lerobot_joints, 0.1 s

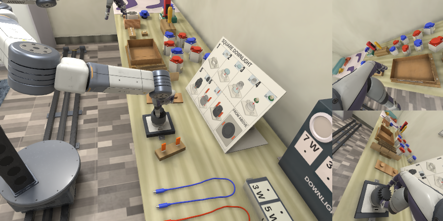R joints 82 98 -104 80 134 -51 -75, 392 -611 887, 0 0 -100, 82 57 0, 22, tips 15 22 124, 15 71 125, 7 46 63, -10 42 56, -22 42 51. L joints 75 2 -60 81 34 -99 60, 621 -67 1056, 0 0 -100, -100 0 0, 96, tips 15 12 123, 21 -106 124, 4 -106 125, -13 -107 122, -28 -104 102. Torso joints 698. Base. Camera -83 -1058 1468, 56 49 -67, 68 -73 4
{"right_j1.pos": 81.8, "right_j2.pos": 98.4, "right_j3.pos": -104.0, "right_j4.pos": 80.1, "right_j5.pos": 133.8, "right_j6.pos": -51.5, "right_j7.pos": -74.6, "right_grip.pos": 23, "right_thumb_x.pos": 15.0, "right_thumb_y.pos": 21.6, "right_thumb_z.pos": 124.2, "right_index_x.pos": 15.1, "right_index_y.pos": 71.2, "right_index_z.pos": 125.4, "right_middle_x.pos": 6.7, "right_middle_y.pos": 45.5, "right_middle_z.pos": 62.8, "right_ring_x.pos": -10.5, "right_ring_y.pos": 41.9, "right_ring_z.pos": 56.1, "right_little_x.pos": -21.8, "right_little_y.pos": 41.6, "right_little_z.pos": 51.0, "left_j1.pos": 75.3, "left_j2.pos": 1.7, "left_j3.pos": -60.4, "left_j4.pos": 80.9, "left_j5.pos": 33.9, "left_j6.pos": -99.1, "left_j7.pos": 59.8, "left_grip.pos": 100, "left_thumb_x.pos": 15.0, "left_thumb_y.pos": 12.0, "left_thumb_z.pos": 123.1, "left_index_x.pos": 21.1, "left_index_y.pos": -105.6, "left_index_z.pos": 124.2, "left_middle_x.pos": 4.0, "left_middle_y.pos": -106.2, "left_middle_z.pos": 125.3, "left_ring_x.pos": -12.6, "left_ring_y.pos": -106.9, "left_ring_z.pos": 121.5, "left_little_x.pos": -28.2, "left_little_y.pos": -104.4, "left_little_z.pos": 102.2, "t1.pos": 697.9, "forward.pos": 0.0, "left.pos": 0.0, "turn_left.pos": 0.0}

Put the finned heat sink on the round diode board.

{"right_j1.pos": 81.4, "right_j2.pos": 98.0, "right_j3.pos": -104.8, "right_j4.pos": 79.6, "right_j5.pos": 134.8, "right_j6.pos": -50.7, "right_j7.pos": -75.7, "right_grip.pos": 7, "right_thumb_x.pos": 16.9, "right_thumb_y.pos": 44.0, "right_thumb_z.pos": 118.3, "right_index_x.pos": 17.9, "right_index_y.pos": 49.4, "right_index_z.pos": 119.4, "right_middle_x.pos": 6.7, "right_middle_y.pos": 44.8, "right_middle_z.pos": 63.4, "right_ring_x.pos": -10.7, "right_ring_y.pos": 42.1, "right_ring_z.pos": 56.0, "right_little_x.pos": -21.3, "right_little_y.pos": 41.6, "right_little_z.pos": 50.9, "left_j1.pos": 75.3, "left_j2.pos": 1.8, "left_j3.pos": -60.4, "left_j4.pos": 80.9, "left_j5.pos": 33.9, "left_j6.pos": -99.1, "left_j7.pos": 59.8, "left_grip.pos": 100, "left_thumb_x.pos": 15.0, "left_thumb_y.pos": 12.0, "left_thumb_z.pos": 123.1, "left_index_x.pos": 21.1, "left_index_y.pos": -105.6, "left_index_z.pos": 124.2, "left_middle_x.pos": 4.0, "left_middle_y.pos": -106.2, "left_middle_z.pos": 125.3, "left_ring_x.pos": -12.6, "left_ring_y.pos": -106.9, "left_ring_z.pos": 121.5, "left_little_x.pos": -28.2, "left_little_y.pos": -104.3, "left_little_z.pos": 102.2, "t1.pos": 698.0, "forward.pos": 0.0, "left.pos": 0.0, "turn_left.pos": 0.0}
